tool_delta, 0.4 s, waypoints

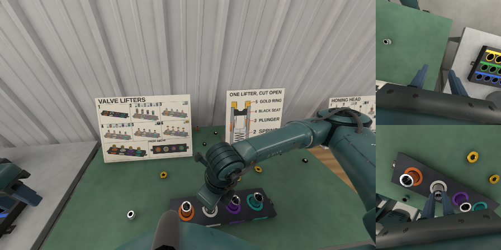R 74 428 160, 0 100 0, 68 0 73, 17. L -409 338 126, 0 100 0, -99 0 -12, 50. Base. Head -7 38. Camera 511, 0 62 79, 100 0 0

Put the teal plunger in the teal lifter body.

R500500499500500500511 B500500500
